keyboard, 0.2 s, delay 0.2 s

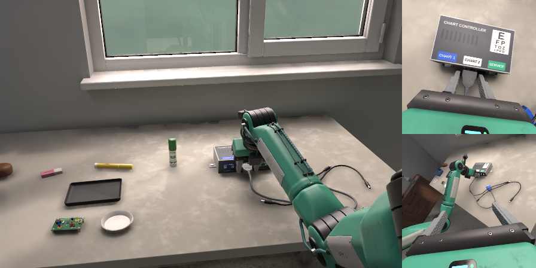R 494 298 724, -78 56 29, 56 40 73, 110. L 133 561 960, -7 90 44, 99 1 13, 43. Camera 590, -1 42 91, 100 1 0

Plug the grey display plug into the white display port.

L> a1 r6 s2 z7
